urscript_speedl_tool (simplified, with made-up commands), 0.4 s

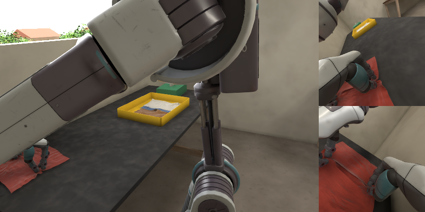R -687 546 874, -1 100 -1, -50 -1 -87, 3, tips 22 39 152, 30 58 152, 6 68 152. L -518 544 786, 0 100 1, -50 1 -87, 5, tips 21 -38 154, 30 -62 155, 5 -65 155. Base. Camera 565, -1 35 94, 100 3 0

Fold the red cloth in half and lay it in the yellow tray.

right: speedl(in_tool([-0.001, 0.001, -0.002, 0.00, 0.00, 0.00]), a=5)
right: rq_move(255)
right: set_thumb([0.000, 0.010, 0.000])
right: set_index([-0.001, -0.005, 0.000])
right: set_middle([-0.001, -0.009, 0.001])
left: speedl(in_tool([0.000, 0.000, 0.000, 0.00, 0.00, 0.00]), a=5)
left: rq_move(255)
left: set_thumb([0.006, -0.051, -0.018])
left: set_index([-0.002, 0.033, -0.014])
left: set_middle([0.002, 0.016, -0.009])
set_base([0.000, 0.000, 0.000])
